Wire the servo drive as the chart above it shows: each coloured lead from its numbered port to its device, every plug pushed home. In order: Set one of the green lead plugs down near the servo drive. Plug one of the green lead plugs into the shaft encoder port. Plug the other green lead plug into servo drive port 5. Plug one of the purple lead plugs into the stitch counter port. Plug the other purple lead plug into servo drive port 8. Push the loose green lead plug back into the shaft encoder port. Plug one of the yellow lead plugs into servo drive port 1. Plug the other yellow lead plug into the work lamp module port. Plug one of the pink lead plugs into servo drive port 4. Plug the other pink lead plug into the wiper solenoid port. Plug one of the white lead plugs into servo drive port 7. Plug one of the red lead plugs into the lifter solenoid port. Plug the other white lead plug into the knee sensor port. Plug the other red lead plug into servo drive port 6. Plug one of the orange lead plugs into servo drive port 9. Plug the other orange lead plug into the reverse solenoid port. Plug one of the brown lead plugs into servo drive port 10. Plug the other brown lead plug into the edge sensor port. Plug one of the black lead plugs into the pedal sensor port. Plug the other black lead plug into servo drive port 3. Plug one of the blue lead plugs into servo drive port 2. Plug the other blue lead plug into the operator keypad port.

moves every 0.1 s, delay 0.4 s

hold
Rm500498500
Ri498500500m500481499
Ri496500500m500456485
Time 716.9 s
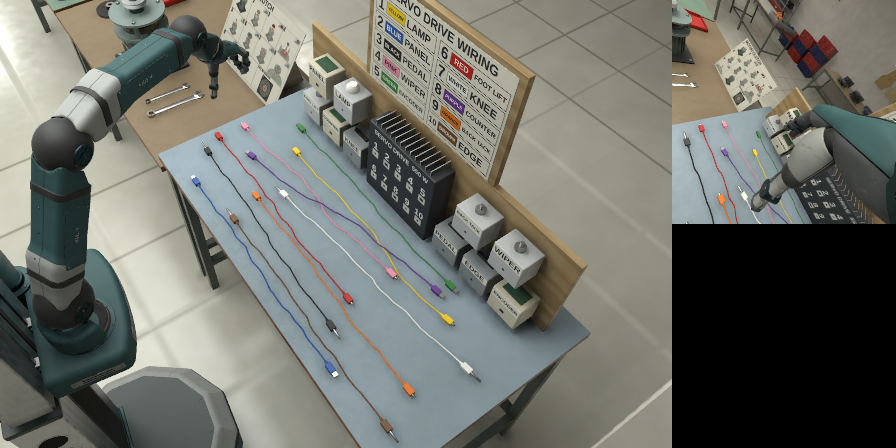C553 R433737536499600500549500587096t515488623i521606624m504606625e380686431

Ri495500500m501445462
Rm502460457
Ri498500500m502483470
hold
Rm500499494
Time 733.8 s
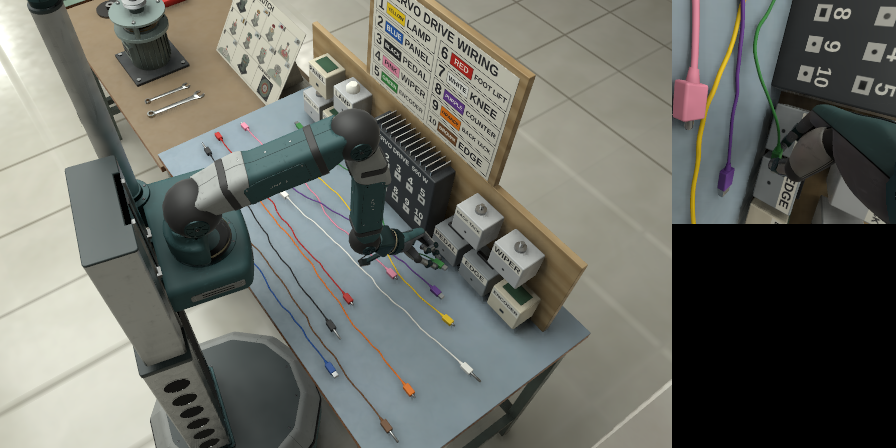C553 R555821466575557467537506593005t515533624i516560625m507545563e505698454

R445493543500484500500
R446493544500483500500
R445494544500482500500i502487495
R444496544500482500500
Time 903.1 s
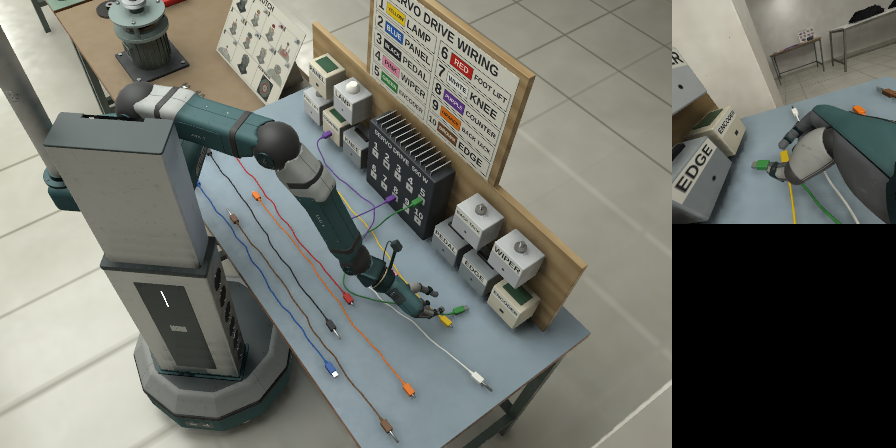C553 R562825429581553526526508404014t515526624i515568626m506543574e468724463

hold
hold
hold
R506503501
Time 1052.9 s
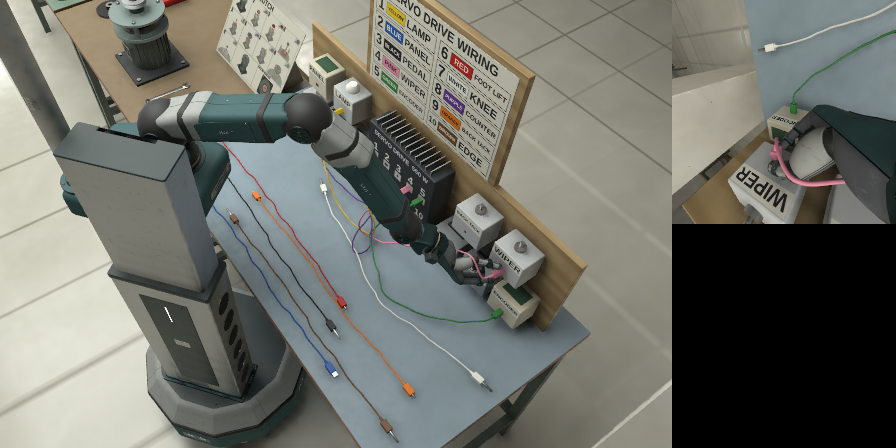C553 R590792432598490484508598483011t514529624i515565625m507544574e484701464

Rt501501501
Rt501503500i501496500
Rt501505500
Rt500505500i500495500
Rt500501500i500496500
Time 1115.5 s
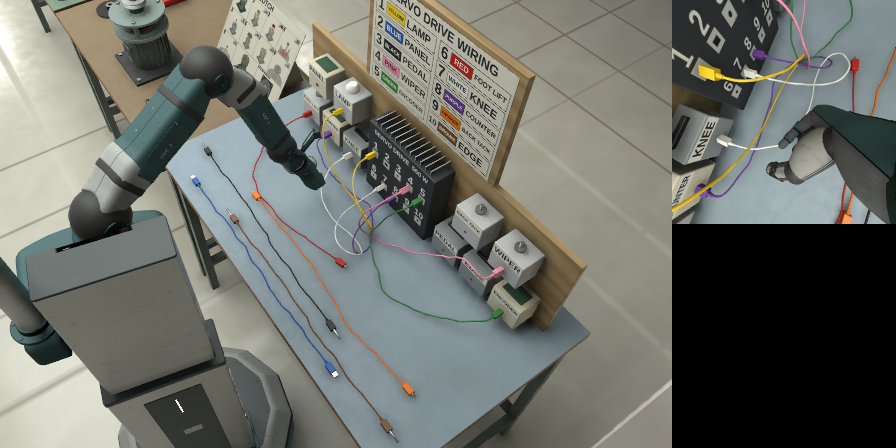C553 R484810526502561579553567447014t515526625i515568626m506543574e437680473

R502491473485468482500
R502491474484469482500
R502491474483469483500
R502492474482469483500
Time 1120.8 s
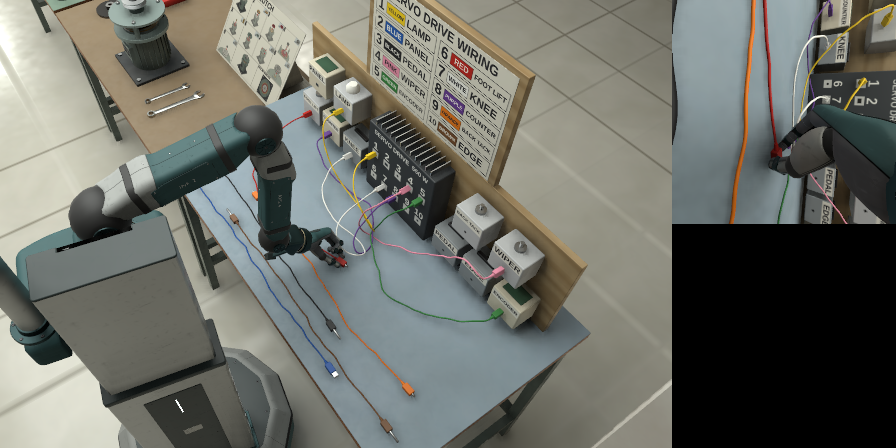C553 R500835469559575471540505592003t515534625i515562626m506543574e460703457

Rm500500497
Rm500500497
hold
Rm500500497
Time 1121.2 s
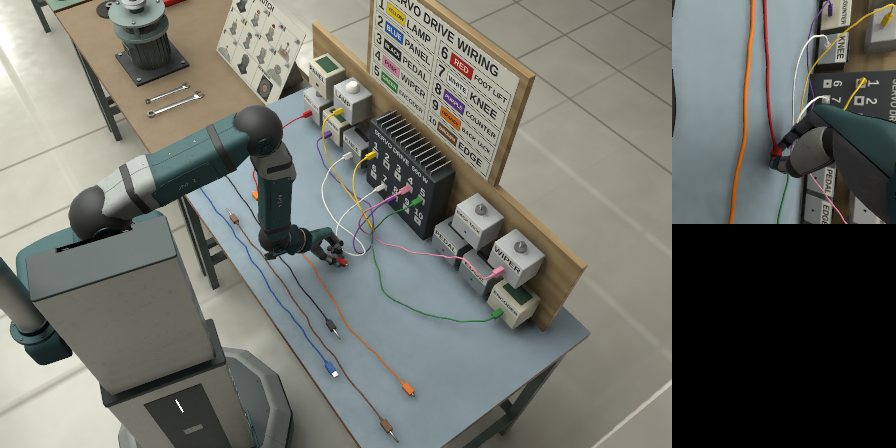C553 R500835469559575470540505592002t514535625i515560626m507543570e460703457

R497496499
R492487498500499500500m500500497
R487478501498497500500t503516495i503484495m500500497
R483473507496494500500t502511497i502489497m500501498
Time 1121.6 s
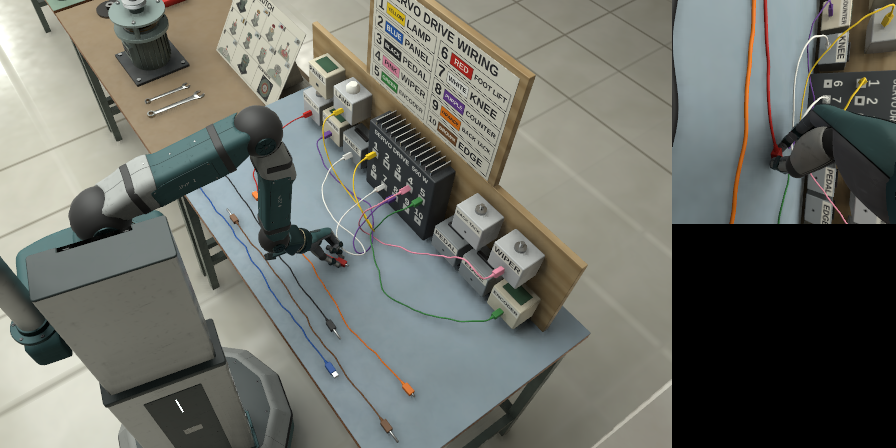C553 R500835469559575470540505592002t514535625i515560626m507543567e460703457

R480472519492488500500t502509497i502490497
R479473535487479500500t502511496i501488496m500501499
R480475546483473499500t503513496i502487496
R482478552482470498500t503515495i502486495
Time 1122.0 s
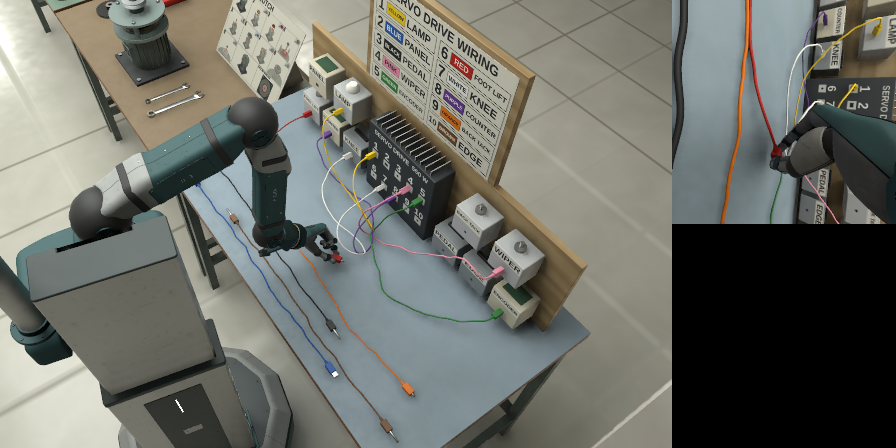C553 R495827470560575471535508593002t514535625i516560626m507544564e457695458

R489485553481470498500t503517495i503484495
R500493553480470498500t503518494i503483494
R511502552480471497500t503519494i503482494
R521509550481474497500i502482493
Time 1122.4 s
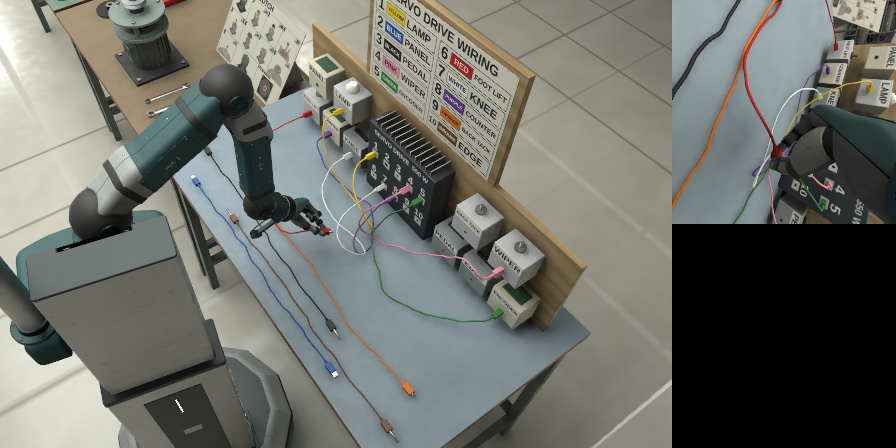C553 R486815491572566481495533594003t514534625i516560626m507545563e444682466

R528513545484478498500
R532512537487483498500
R532510530491487499500
R532509524493491499500
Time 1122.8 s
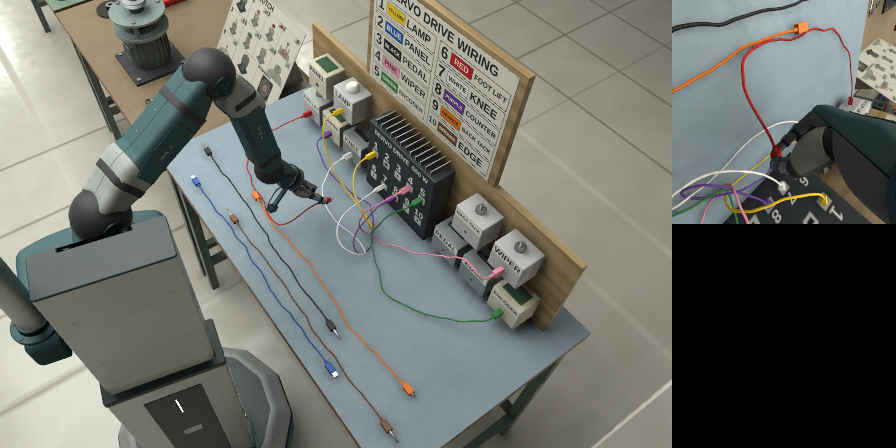C553 R494817513580560494462559572003t513535625i517560626m507545563e439683474

R529507519495494499500
R524505513497497500500
R515503508
R506501503t505518494
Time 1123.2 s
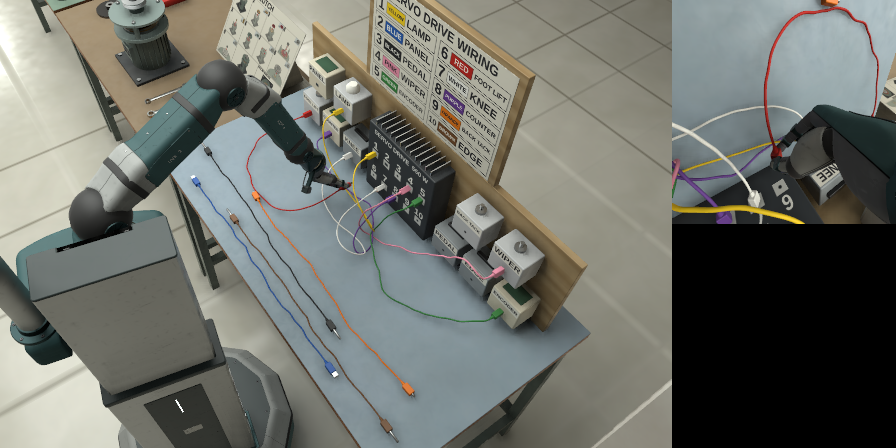C553 R508821525582558500452568555003t513534625i517559626m507545563e443695478

Rt505514496i501488496
R500499500t504510497i500492497
hold
hold
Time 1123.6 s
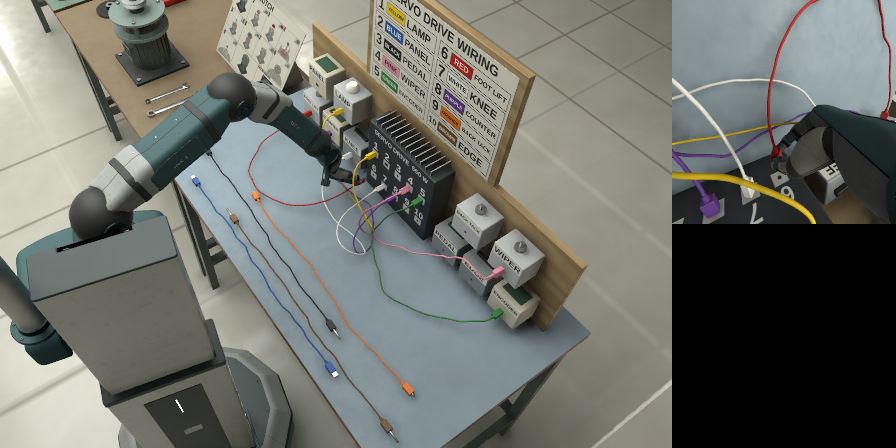C553 R514822528581558500451569553003t513534625i517559626m507545563e446701479

Rm500500501
hold
hold
R503500502
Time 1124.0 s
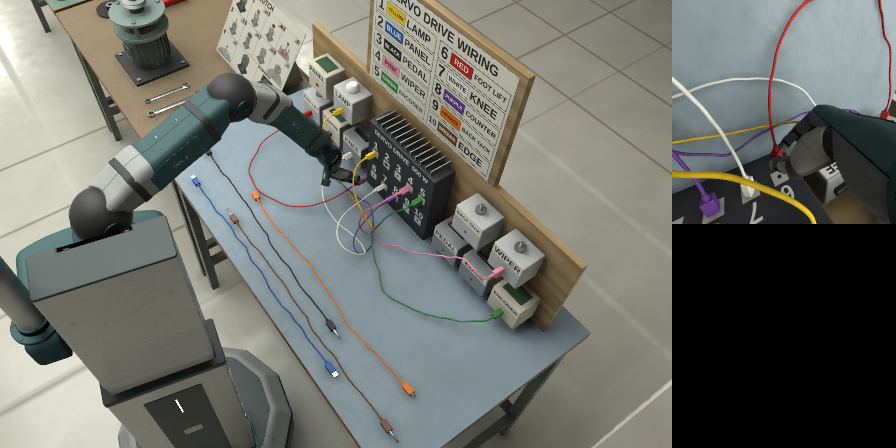C553 R514822528582558500451569553003t515534625i515561626m507545563e446701479

R507500504
R508500505
R508499506t501509497i502490497
R508500506
R507500505500500500500
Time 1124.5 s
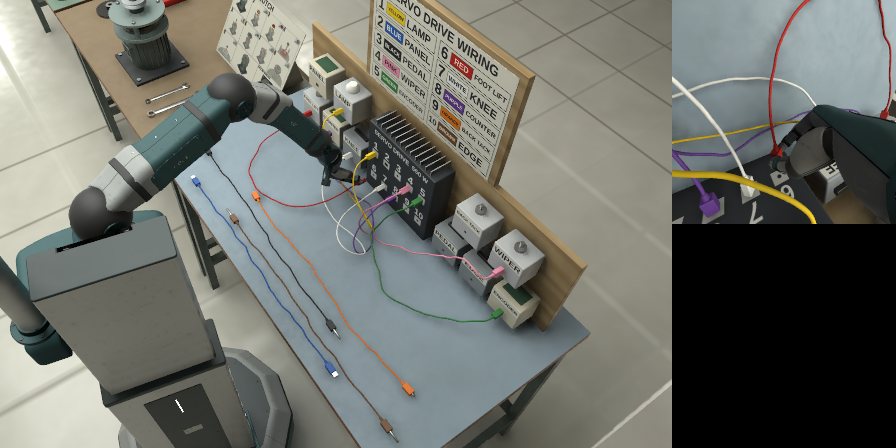C553 R514822528581558500451569553003t515534625i515561626m507545564e446702479

R506500504
R504499503
R503499502t500510497i501489497
Rt500512497i501488497
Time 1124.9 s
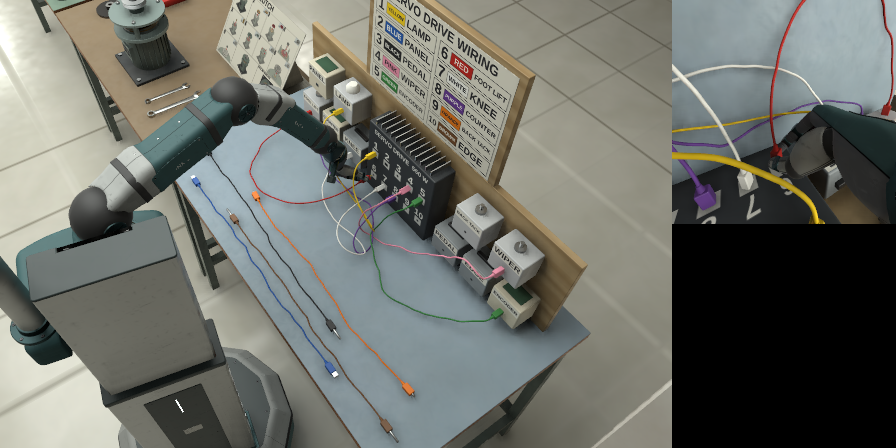C553 R518822531581558500451569553004t515534625i516560626m507545564e447705479

Rt500513497i502486496m500500499
Rt500515496i502484495
Rt501516495i503482494
Rt501518494i503481493
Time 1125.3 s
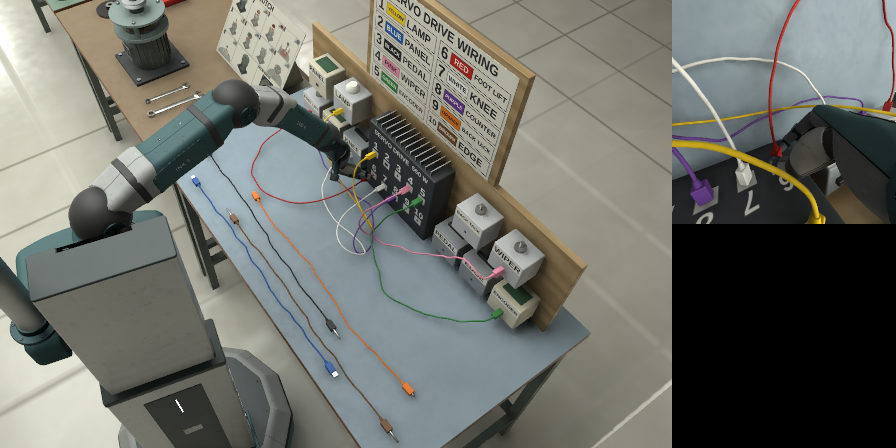C553 R519822532581558500451569553003t515534624i516560626m507545564e447706479

Rt501521492i504478491
R501500501t502528488i504471487
Rt502530487i503470486
Ri502470485
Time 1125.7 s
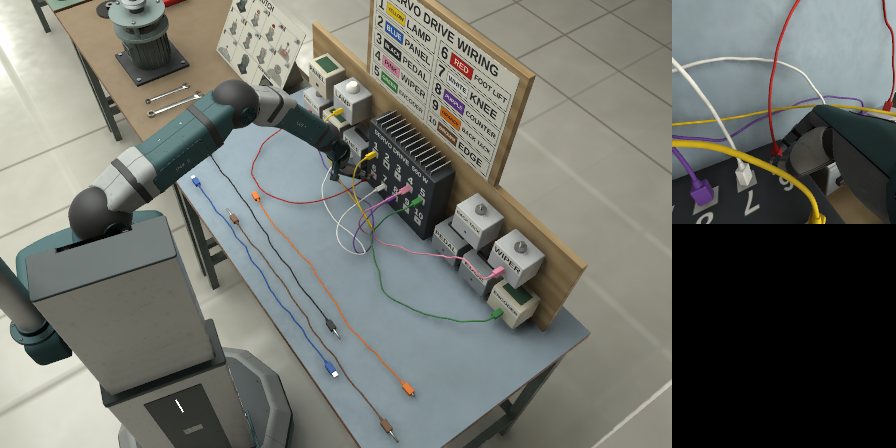C553 R519822531581558500451569553003t515535625i516560626m507545563e447706479

hold
R503500503
R505500504
R506500505
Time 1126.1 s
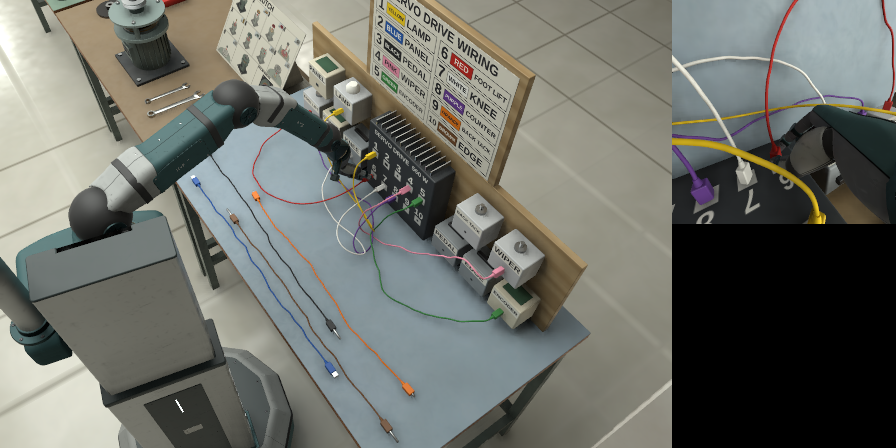C553 R519822531582558500451569553002t514535625i517559626m507545563e447706479

R507500506
R509500507
R510500508
R509501507
